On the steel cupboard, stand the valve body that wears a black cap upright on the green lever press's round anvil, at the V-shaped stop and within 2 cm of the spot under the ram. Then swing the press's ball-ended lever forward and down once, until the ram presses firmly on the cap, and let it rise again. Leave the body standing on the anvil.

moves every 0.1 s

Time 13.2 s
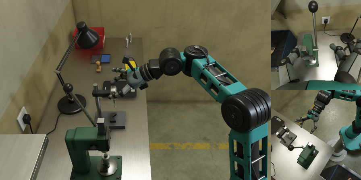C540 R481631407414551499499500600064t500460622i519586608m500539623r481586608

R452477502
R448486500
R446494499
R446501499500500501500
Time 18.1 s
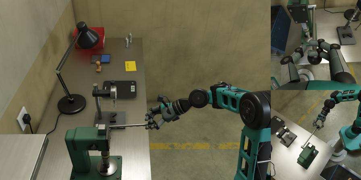C540 R517678408417556499498500600004t500471622i519493612m500489601r481535623

R503528500m500494495
R501521500500500499500m500493498
R502518499m500492499
R502516498m500491499
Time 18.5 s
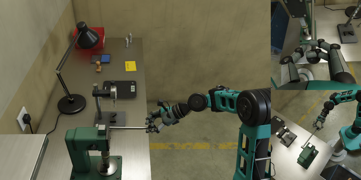C540 R517683408418557499498499600001t500471622i519493612m500486599r481535623

Rm500491499
Rm500492500
Rm500494501
R501512496m500497503
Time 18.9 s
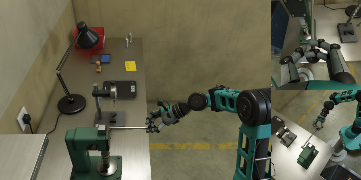C540 R517683409418558499498499600000t500471622i519493612m500483600r481535623

R500503496m500501506
R498491497m500505508
R495478498m500509509
R491467499500500502500m500512509
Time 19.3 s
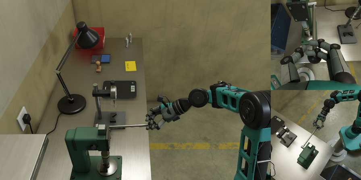C540 R517675408419558498498500600001t500471622i519493612m500486605r481535623

R486459501m500512506
R481454501500500502500m500510502
R477454501500500502500m500505498
R473455501500500502500m500499495
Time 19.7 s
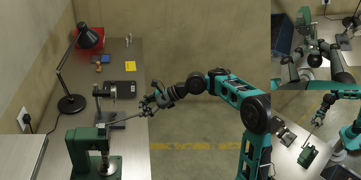C540 R509656408417556498498500600009t500471622i519493612m500494606r481535623

R468458502500500502500m500493491
R464460501500500502500m500490491
R461464501500500502500
R458467500500500502500
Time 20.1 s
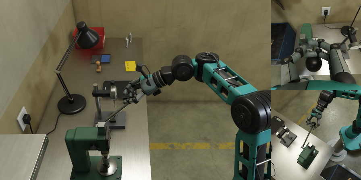C540 R493640408416555498498500600001t500471622i519493612m500487599r481535623

R455472500500500502500
R452476499
R450481499500500502500
R448485500
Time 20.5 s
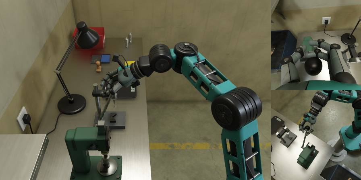C540 R474631408416554498498500600000t500471622i519493612m500485598r481535623

R447491500500500502500
R447496499
R448501499500500503500
R450505499
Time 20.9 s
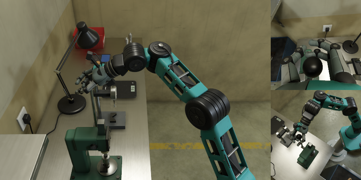C540 R452630408414552498498500600000t500471622i519493612m500485598r481535623

R457507499
R464508499500500502500
R470508499
R476508499
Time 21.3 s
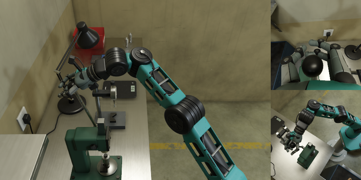C540 R438634407414551499498500600000t500471622i519493612m500485598r481535623

R485506499
hold
hold
hold
Rt500504500i500556515m500543525r500543492
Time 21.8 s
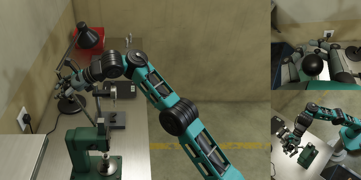C540 R435635407414550499498500600000t500471622i519493612m500485598r481535623

Rt500501500i500586503m500557524r500550486
Rt500497500m500559519r500539489
Rt500492500m500529505r500516491
Rt500489500i500519488m500509500r500507495
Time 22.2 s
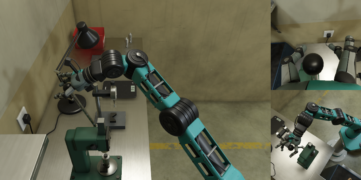C540 R436634407413550499498500600055t500470622i519574618m500540623r481580613

Rt500487500i500508494m500502500r500506495
Rr500505496
Ri500505496
hold
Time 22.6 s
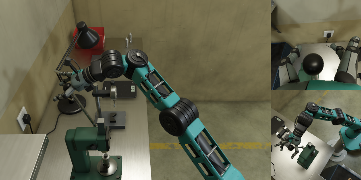C540 R436634407413550499498500600068t500458622i519579614m500541623r481585609

hold
R505496500i500503497
R514491501i500503497
R525486502i500503497
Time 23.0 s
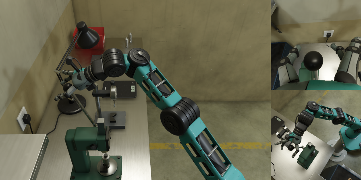C540 R438632407413550499498500600069t500457622i519581613m500541623r481586609

R533484501i500502498
R539483500
R544486500
R543491501
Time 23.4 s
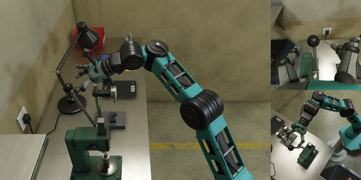C540 R454626408413550498498500600070t500457622i519580614m500542623r481586609

R539492500i500504497
R526496500
R512498500
Ri500503497
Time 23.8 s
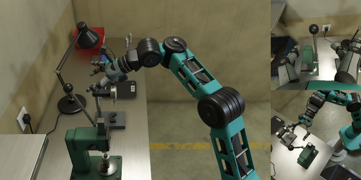C540 R466624408413550498498500600070t500457622i519583612m500542623r481586609

Ri500503497
R500500500i500503497
Ri500502498
hold
hold
Ri500502498
Ri500502498
Ri500502498
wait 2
Ri500504497
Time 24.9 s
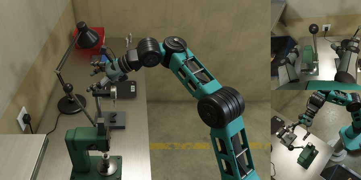C540 R466624408414550498498500600070t500457622i519580614m500542623r481586609

hold
hold
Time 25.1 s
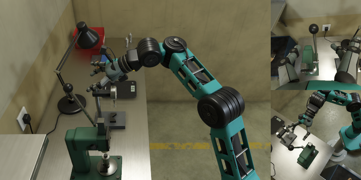C540 R466624408414550498498500600070t500457622i519581613m500542623r481586609

Ri500503497
Ri500503497
Ri500503497
Ri500502498
hold
hold
Ri500502498
Ri500502498
Ri500502498
hold
hold
Ri500504497
hold
hold
Ri500503497
Ri500503497
Ri500503497
Ri500502498
hold
hold
Ri500504496
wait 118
done
